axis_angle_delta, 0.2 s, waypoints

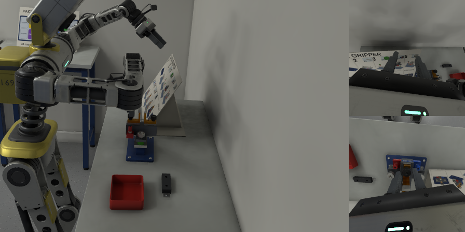R 347 56 171, 0 0 -100, -29 96 0, 31. L 462 297 390, 75 -18 -64, -24 -97 0, 45. Base. Camera 391 -1369 821, 8 90 -42, 100 -5 8

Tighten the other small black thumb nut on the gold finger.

right position: 0.0 0.0 0.0; rotation: 0.00 0.00 1.00 27.5
left position: 0.0 0.0 0.0
base: 0.0 0.0 0.0
